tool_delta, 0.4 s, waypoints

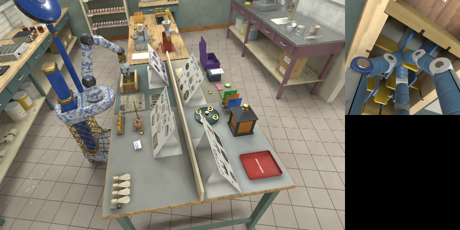R -499 1029 1638, 4 100 -1, 99 -4 16, 1, tips 0 -7 145, 8 4 147, -9 4 147. Base. Camera 1095, -4 70 72, 100 6 0

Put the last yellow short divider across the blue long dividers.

R500500501500500500513t500491501i506503500m495503500
